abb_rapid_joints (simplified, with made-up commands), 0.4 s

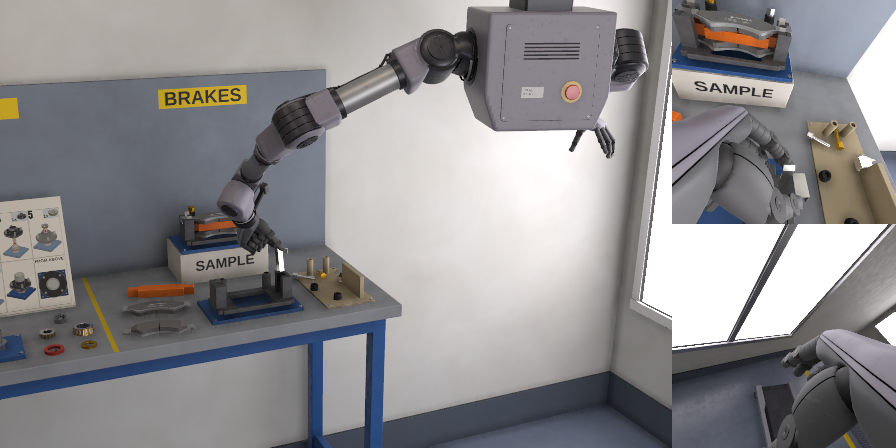R joints 53 5 40 -30 -111 117, 589 -424 1178, 3 -1 -100, -61 -79 -1, 96, tips 15 -12 123, 26 105 124, 5 106 125, -16 106 122, -40 102 103. L joints -30 66 73 127 -40 -9, 285 565 1011, 4 -72 -69, -84 -39 37, 10, tips 14 -28 124, 22 -62 126, 5 -45 63, -12 -43 56, -28 -40 51. Torso joints 714. Base. Camera -1898 725 1783, 94 -14 -31, -14 -99 1
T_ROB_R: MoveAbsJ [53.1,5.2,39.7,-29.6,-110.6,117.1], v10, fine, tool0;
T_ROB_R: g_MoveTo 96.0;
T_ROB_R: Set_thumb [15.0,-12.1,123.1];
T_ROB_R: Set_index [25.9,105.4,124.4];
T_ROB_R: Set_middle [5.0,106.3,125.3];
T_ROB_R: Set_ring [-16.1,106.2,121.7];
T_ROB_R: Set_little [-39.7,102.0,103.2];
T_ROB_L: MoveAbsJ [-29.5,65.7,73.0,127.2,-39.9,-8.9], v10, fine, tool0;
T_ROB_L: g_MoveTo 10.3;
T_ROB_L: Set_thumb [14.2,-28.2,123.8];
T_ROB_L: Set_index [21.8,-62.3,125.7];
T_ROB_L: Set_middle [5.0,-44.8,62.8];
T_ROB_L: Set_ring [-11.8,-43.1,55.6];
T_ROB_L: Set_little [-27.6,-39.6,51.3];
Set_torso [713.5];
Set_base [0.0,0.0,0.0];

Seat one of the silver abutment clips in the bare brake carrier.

T_ROB_R: Set_thumb [15.0,-12.0,123.1];
T_ROB_L: MoveAbsJ [-29.5,64.7,73.5,126.0,-37.8,-8.5], v20, fine, tool0;
T_ROB_L: g_MoveTo 0.0;
T_ROB_L: Set_thumb [20.2,-48.3,117.8];
T_ROB_L: Set_index [19.8,-40.8,117.2];
T_ROB_L: Set_middle [5.0,-44.9,62.7];
T_ROB_L: Set_ring [-11.6,-43.2,55.6];
T_ROB_L: Set_little [-27.6,-40.6,50.3];
Set_base [-0.1,0.1,0.0];
